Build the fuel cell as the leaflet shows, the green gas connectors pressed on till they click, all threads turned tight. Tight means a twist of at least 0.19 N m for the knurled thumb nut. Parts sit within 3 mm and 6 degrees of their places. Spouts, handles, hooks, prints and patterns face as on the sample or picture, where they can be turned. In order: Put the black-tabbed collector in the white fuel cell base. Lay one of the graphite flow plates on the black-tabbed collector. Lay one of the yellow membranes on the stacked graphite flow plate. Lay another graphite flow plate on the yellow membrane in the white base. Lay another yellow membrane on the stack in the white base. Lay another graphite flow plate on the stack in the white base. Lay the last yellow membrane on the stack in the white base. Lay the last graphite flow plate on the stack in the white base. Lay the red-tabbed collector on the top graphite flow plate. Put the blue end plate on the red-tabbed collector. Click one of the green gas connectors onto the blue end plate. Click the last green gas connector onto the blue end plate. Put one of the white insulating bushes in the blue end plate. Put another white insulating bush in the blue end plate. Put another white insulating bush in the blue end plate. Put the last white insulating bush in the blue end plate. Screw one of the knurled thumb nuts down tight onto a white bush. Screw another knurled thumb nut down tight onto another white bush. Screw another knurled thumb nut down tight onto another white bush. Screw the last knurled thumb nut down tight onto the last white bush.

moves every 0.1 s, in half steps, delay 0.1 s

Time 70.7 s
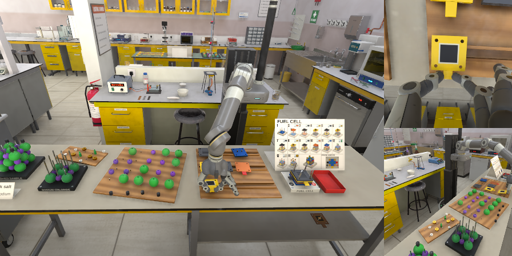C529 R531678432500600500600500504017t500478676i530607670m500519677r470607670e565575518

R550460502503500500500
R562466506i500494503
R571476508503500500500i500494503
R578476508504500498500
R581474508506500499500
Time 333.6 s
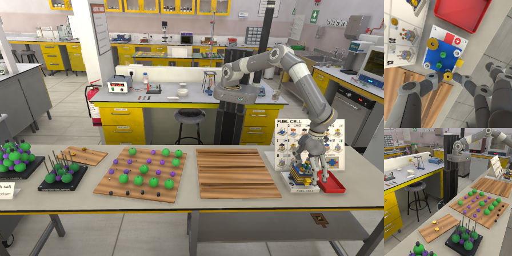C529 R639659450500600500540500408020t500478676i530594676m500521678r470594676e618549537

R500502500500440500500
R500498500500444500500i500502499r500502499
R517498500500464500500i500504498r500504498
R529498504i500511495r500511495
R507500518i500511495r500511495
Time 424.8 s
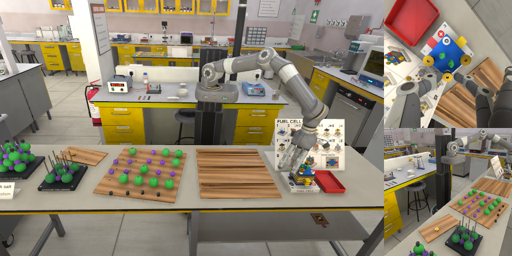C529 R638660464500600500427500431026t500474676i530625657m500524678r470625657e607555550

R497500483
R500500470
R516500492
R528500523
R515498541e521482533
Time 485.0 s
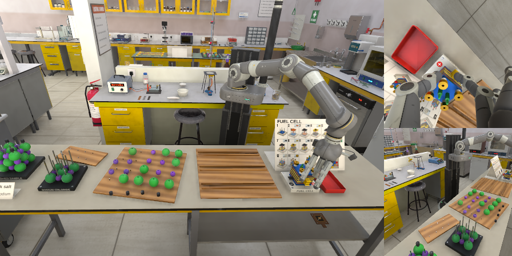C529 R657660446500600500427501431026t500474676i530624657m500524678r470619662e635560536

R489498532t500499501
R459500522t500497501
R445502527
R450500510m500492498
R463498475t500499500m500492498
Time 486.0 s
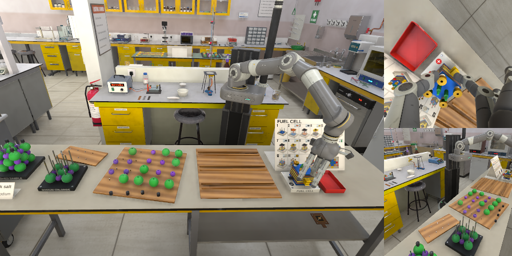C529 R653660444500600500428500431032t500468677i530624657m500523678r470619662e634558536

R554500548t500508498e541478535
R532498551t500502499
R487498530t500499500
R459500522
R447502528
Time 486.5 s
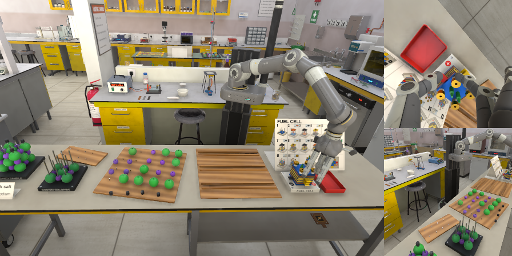C529 R659660451501600499428500430030t500475675i530624657m500529679r470619662e639554542

R453498510m500492498
R463498475m500492498
R486504458m500497500
R510502460m500500501
R513500455
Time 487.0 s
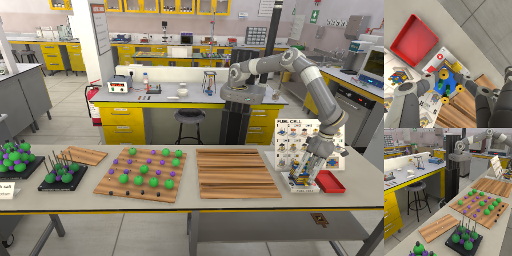C529 R651660449501600501428501431031t500468677i530624657m500523678r470619662e635553539

R514502461t500508499m500501500
R534502505t500509498
R554498548t500508498
R534496552t500502500
R487498530t500499500
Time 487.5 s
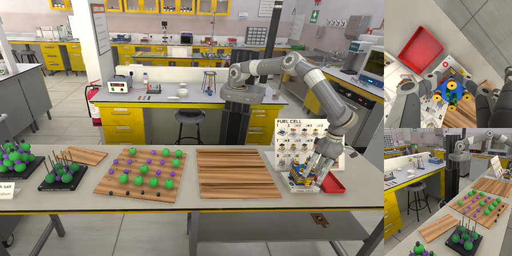C529 R660660450500600500427500431024t500476675i530624657m500524678r470619662e638558539

R459502522
R445502527
R450500510m500492498
R463498475m500492498
R486504458m500497499
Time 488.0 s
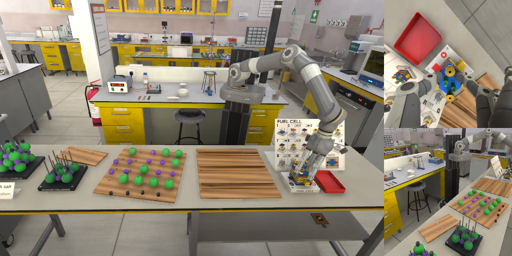C529 R651660453500600499428500431027t500474676i530624657m500525678r470619662e637550542

R508502459m500499500
R512498457m500501500
R514500461t500509498
R535502503t500510498
R554498548t500508498e543478536
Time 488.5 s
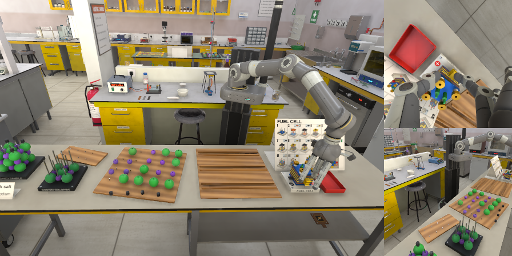C529 R654661443500600500427500431028t500472676i530624657m500524678r470619662e634560535

R532496551t500501500
R487498530
R459502522t500498501m500499500
R447504528
R449500512m500492499
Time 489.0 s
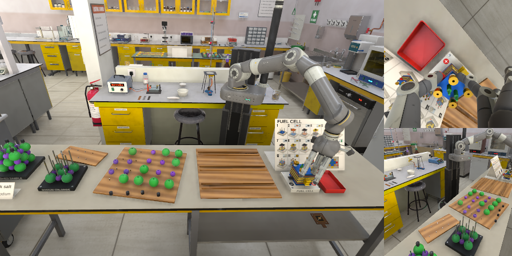C529 R655661452500600499428500431033t500475676i530624657m500531679r470619662e639552542

R462498477t500499500m500492498
R486504458m500497499
R511502458
R514498453m500501501
R514500461t500509498
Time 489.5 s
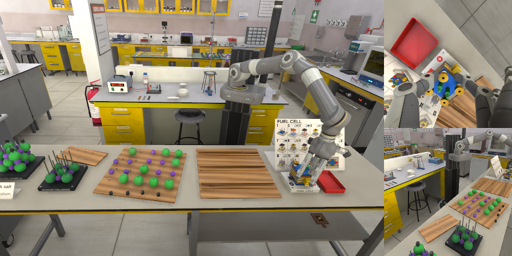C529 R652660447500600500428501431032t500467677i530624657m500523677r470619662e635556538

R534502505t500510498
R555500550t500508498
R534496552t500502500
R487498528t500499500
R459502505
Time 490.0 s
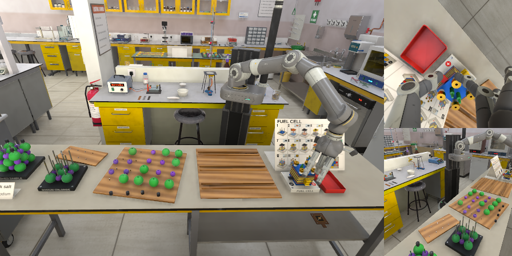C529 R660660451500600499428500431027t500476675i530624657m500526679r470619662e639556540

R451502499502496501500t500498500m500497498
R466500502502470501500m500496498
R491496498500440500500
R500500497502426501500
R500500500502430501500m500500501
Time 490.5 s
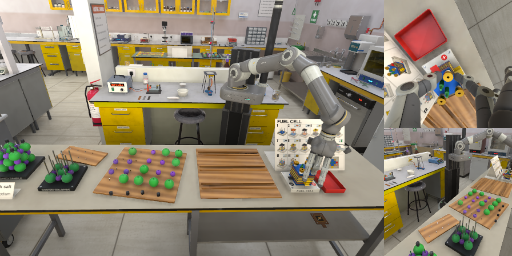C529 R653660450500600500453500412026t500474676i530624657m500524677r470619662e635552540

R497500500500458500500
hold
hold
R500498500500500500500
R500498500
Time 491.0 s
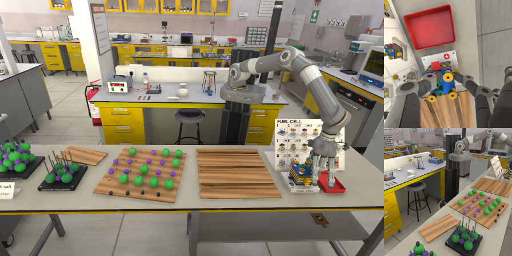C529 R653660450500600500478500402026t500474676i530624657m500524678r470619662e632551538

Rt500503500m500495499
Rt500504500m500494499
Rm500494500
Rt500504500m500501500
Rt500505498i500498502m500491497r500505496
Rt500511496i500494505m500482492r500501499
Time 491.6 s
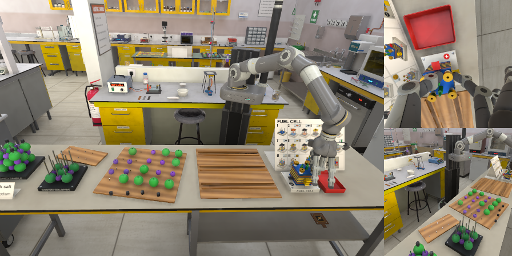C529 R653660450500600500478500402021t500477676i530624657m500521679r470619662e632551538

R500500500500508500500t500515494i500493506m500474489r500496503
R500500500500542500500i500492506m500475489r500492506
R500498500500576500500t500515494i500492506m500475489r500493505e524510511
R500498500500590500500i500492506r500497502
R500500500500594500500i500492505r500499500
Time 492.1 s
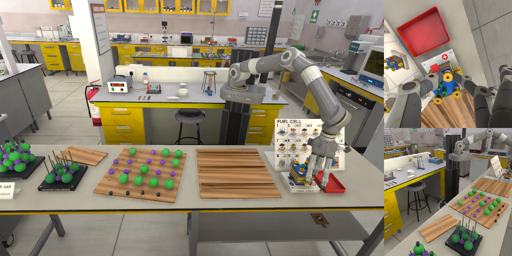C529 R653660450500600500450500414018t500478675i530615664m500519677r470609669e635552539

R499498502500596500500i500492505
R499498502500596500500i500492505
R502500501500594500500i500492505r500504497
R502498501500588500500i500492504r500505497
R502498501500554500500i500493504m500475490
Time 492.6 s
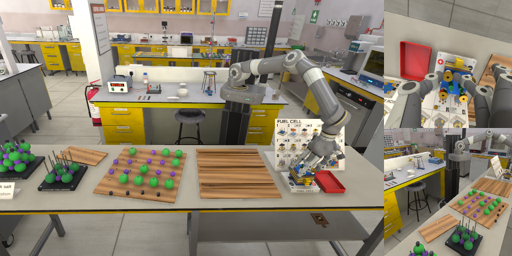C529 R653660450500600500401500487018t500478675i530604672m500519677r470603674e641556542

R502500501500518500500
Ri500496502
hold
Rt500511496i500499500m500481493
R500498500t500504499i500501499m500493498
R500496500500494500500t500499500i500502499m500501500
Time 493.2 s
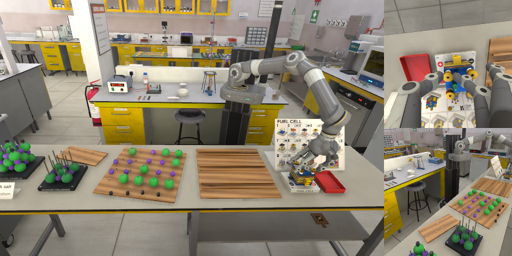C529 R653660450500600500401500511018t500478675i530595676m500519678r470608671e642557542

R500498500500456500500t500498500m500502500e496496499
R500498500500414500500t500497500m500503500
R500500500500398500500t500497500
R497500500500396500500t500498500
R499500502500394500500i500507497r500504498
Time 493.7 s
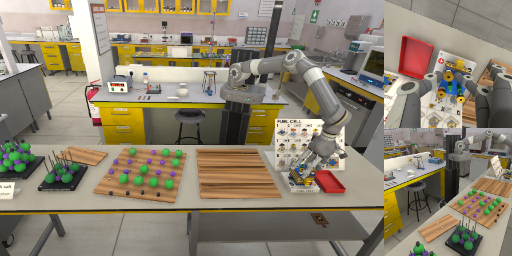C529 R653660450500600500409500458025t500475676i530597675m500523678r470608670e640555541

R500500500500402500500t500499500i500515491m500501500r500508494
R500498500501442498500t500499500i500516490r500511492
R498498499501482498500i500516489m500501500r500508494
R497500500500498500500t500499500i500513491r500506495
Ri500510492r500505496
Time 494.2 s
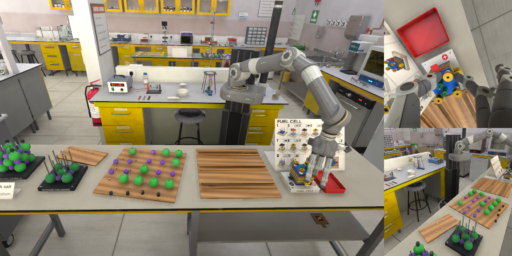C529 R653660450500600500456500410027t500474676i530613666m500524678r470615665e634552539

Rt500504500i500507494m500495500r500508493
R500500500
Rm500494500
Rt500504500m500498499
Rt500506498i500503498m500489496r500502498
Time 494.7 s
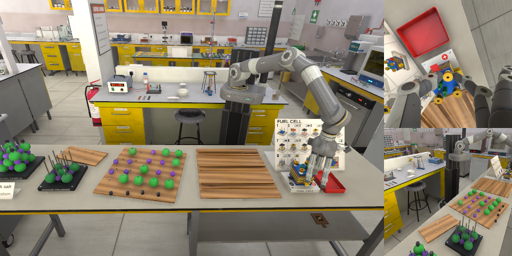C529 R653660450500600500456500410021t500476676i530621660m500521679r470622659e634552539

Rt500518493i500499500m500470486r500499501
Rt500530485i500495504m500454473r500495504
Rt500533483i500492506m500451469r500492506
R502500501500504500500t500533483i500492506m500451469r500491507
R500500500500522500500i500492506r500492506
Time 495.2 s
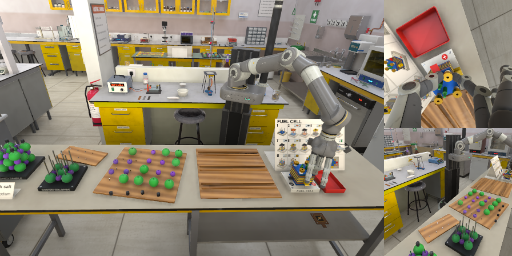C529 R653660450500600500455500411016t500479675i530617664m500518677r470616664e634552539

R500498500500540500500i500492505r500492505
R500498500500548500500i500492505r500494504
R500500500500548500500i500492505r500495503
R500498500500530500500i500492505r500494503
Ri500492505r500495503
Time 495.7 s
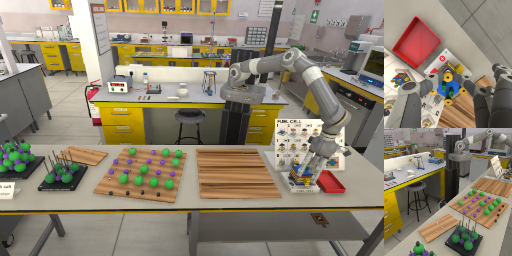C529 R653660450500600500426500433016t500479675i530605671m500518677r470606671e637553540

Ri500493503r500496502
Ri500496502r500496502
R500498500501502498500
Ri500497501r500497501
R500500500500512500500r500497501
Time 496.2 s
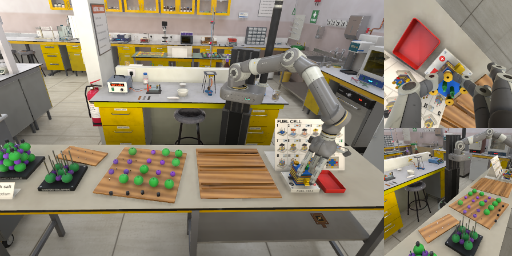C529 R653660450500600500425500434016t500479675i530597675m500518677r470599675e637553540

R502498501500530500500e514508508
R502498501500542500500r500497501
R502500501500546500500
R500498500500536500500
R500498500500518500500
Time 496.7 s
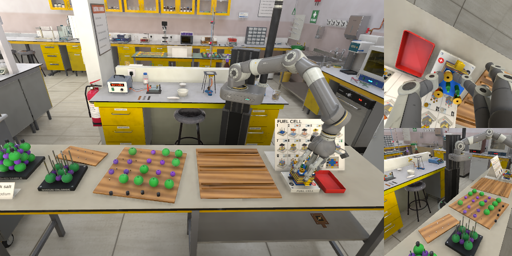C529 R653660450500600500409500460016t500479675i530594676m500519677r470595676e640555541

hold
hold
hold
hold
R500498500501520498500
R500498500501538498500
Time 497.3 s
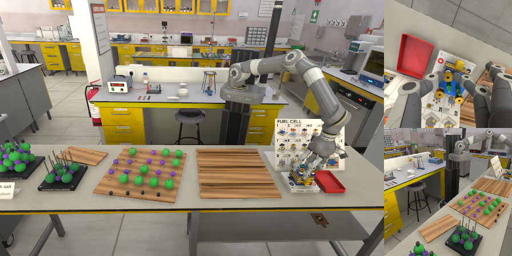C529 R653660450500600500406500465016t500479675i530594676m500518677r470595676e640555541

R502500501500544500500
R502498501500542500500
R500498500500526500500
R500500500500510500500
hold
